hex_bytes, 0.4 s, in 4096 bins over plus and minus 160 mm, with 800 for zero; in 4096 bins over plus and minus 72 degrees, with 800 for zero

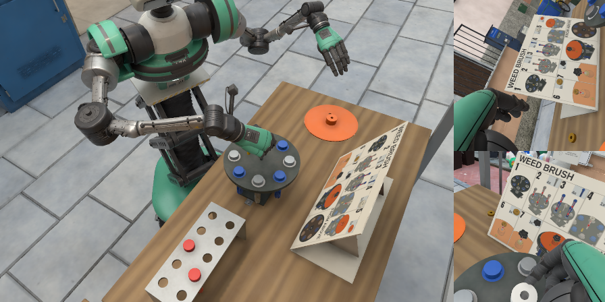R 66 746 665, 14 90 42, 95 0 -31, 15, tips 16 26 124, 15 67 125, 7 45 65, -10 42 57, -21 41 52. L 339 714 991, 40 87 -30, -1 33 94, 96, tips 15 12 123, 21 -106 124, 4 -106 125, -13 -107 122, -28 -104 102. Base. Camera 966, -4 76 65, 100 5 0

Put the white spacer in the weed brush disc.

70F7FB9FB800800800FF1800800800800800800800800800800800800800800800800800800800800800000800800800800800800800800800800800800800800800800800800
